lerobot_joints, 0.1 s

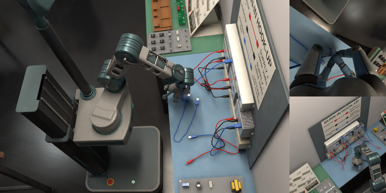R joints -72 86 23 116 -22 56 -83, 398 167 53, -23 27 -93, 13 96 25, 0, tips 0 -20 154, 12 0 152, 0 -6 140, -19 0 154. Torso joints 528. Base. Camera 469 -579 1377, -15 48 -87, 99 3 -16
{"j1.pos": -71.5, "j2.pos": 86.2, "j3.pos": 23.5, "j4.pos": 115.5, "j5.pos": -21.8, "j6.pos": 56.3, "j7.pos": -82.6, "grip.pos": 0, "thumb_x.pos": 0.0, "thumb_y.pos": -19.6, "thumb_z.pos": 154.1, "index_x.pos": 12.0, "index_y.pos": 0.0, "index_z.pos": 151.7, "middle_x.pos": 0.0, "middle_y.pos": -5.7, "middle_z.pos": 140.3, "ring_x.pos": -19.2, "ring_y.pos": 0.0, "ring_z.pos": 154.1, "t1.pos": 528.2, "forward.pos": 0.0, "left.pos": 0.0, "turn_left.pos": 0.0}

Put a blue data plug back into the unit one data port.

{"j1.pos": -71.5, "j2.pos": 86.4, "j3.pos": 22.9, "j4.pos": 115.9, "j5.pos": -22.4, "j6.pos": 56.1, "j7.pos": -80.8, "grip.pos": 0, "thumb_x.pos": 0.0, "thumb_y.pos": -6.2, "thumb_z.pos": 147.6, "index_x.pos": -6.3, "index_y.pos": 0.0, "index_z.pos": 139.3, "middle_x.pos": 0.0, "middle_y.pos": -0.7, "middle_z.pos": 144.8, "ring_x.pos": 6.1, "ring_y.pos": 0.0, "ring_z.pos": 138.8, "t1.pos": 528.3, "forward.pos": 0.0, "left.pos": 0.0, "turn_left.pos": 0.0}
